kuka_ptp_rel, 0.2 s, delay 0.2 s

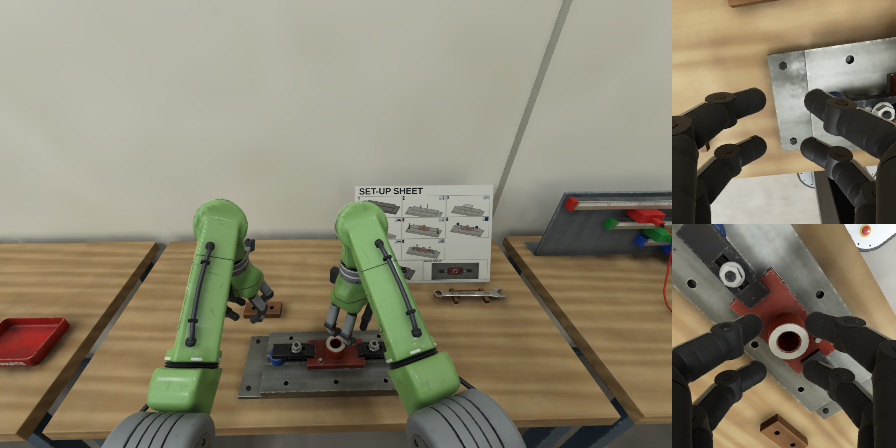R joints -19 3 95 19 77 -163 -49, 506 -40 161, -5 4 -100, -79 60 6, 26, tips 18 -21 147, 18 21 146, -18 21 146, -18 -21 146. L joints -3 -2 93 29 61 -151 145, 552 182 166, 11 2 -99, -16 -99 -4, 24, tips 19 20 146, 18 -20 146, -18 -20 146, -18 20 146. Torso joints 717. Base. Camera 121 -1 700, 81 -2 -58, -2 -100 0

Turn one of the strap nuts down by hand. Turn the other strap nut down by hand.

R: PTP_REL {A1 1.63, A2 -2.11, A3 -0.82, A4 2.60, A5 -1.15, A6 1.56, A7 -23.89}
R: GRIP(26.3)
L: PTP_REL {A1 -4.64, A2 -1.31, A3 0.60, A4 -2.10, A5 0.48, A6 0.14, A7 2.85}
L: GRIP(25.7)
SET_torso({t1 -1.2})
